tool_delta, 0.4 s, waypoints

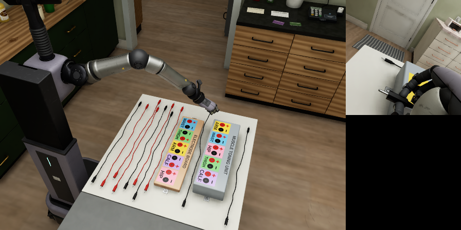R 214 1077 1143, 23 93 27, 83 -5 -56, 1, tips 14 28 90, 16 46 90, 5 38 53, -9 36 47. Base. Camera 1185, 0 69 72, 100 -1 0

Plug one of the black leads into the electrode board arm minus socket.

R431490453495466480499t503523484i504480484m500500500r500500500 B500500500
